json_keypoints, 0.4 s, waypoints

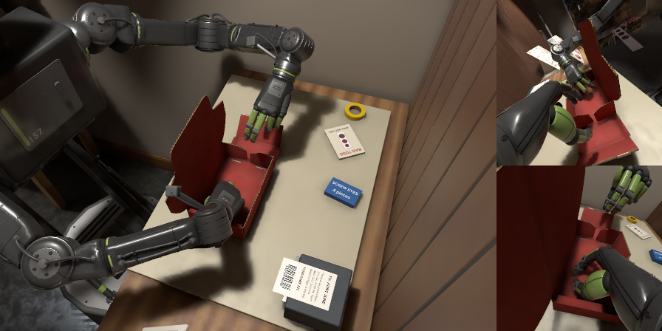R 438 100 28, -40 1 -92, -6 100 3, 14, tips 15 41 121, 24 59 125, 9 81 121, -10 42 57, -22 41 52. L 440 297 122, -15 -31 -94, -25 93 -27, 60, tips 15 -10 124, 24 -84 126, 7 -84 125, -10 -40 66, -21 -39 59. Base. Camera 809 -256 895, -34 47 -81, 84 55 -3
{"right": {"points": [485.7, 99.6, 137.5, 438.7, 83.1, 27.0, 436.8, 117.3, 28.0], "thumb": [15.5, 40.5, 121.4], "index": [23.8, 59.1, 125.4], "middle": [9.0, 80.5, 121.4], "ring": [-9.7, 42.4, 57.3], "little": [-21.7, 41.2, 52.0]}, "left": {"points": [457.8, 334.8, 234.1, 429.8, 334.4, 110.8, 450.0, 260.2, 132.3], "thumb": [15.0, -9.5, 124.1], "index": [24.1, -84.4, 125.8], "middle": [6.8, -84.4, 125.3], "ring": [-10.0, -40.0, 66.0], "little": [-21.5, -38.9, 59.2]}, "base": [0.0, 0.0, 0.000]}

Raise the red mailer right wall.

{"right": {"points": [485.1, 102.4, 124.3, 437.2, 89.5, 14.6, 436.1, 109.5, 14.5], "thumb": [19.2, 68.5, 107.2], "index": [20.8, 42.1, 117.4], "middle": [6.0, 75.5, 124.4], "ring": [-9.7, 42.6, 56.5], "little": [-21.6, 41.5, 52.0]}, "left": {"points": [438.2, 361.3, 227.8, 422.7, 347.0, 102.4, 446.8, 274.0, 135.8], "thumb": [15.0, -7.5, 124.1], "index": [24.1, -86.4, 124.8], "middle": [6.8, -86.4, 125.3], "ring": [-10.1, -40.2, 65.9], "little": [-21.2, -39.0, 59.2]}, "base": [0.0, 0.2, 0.001]}
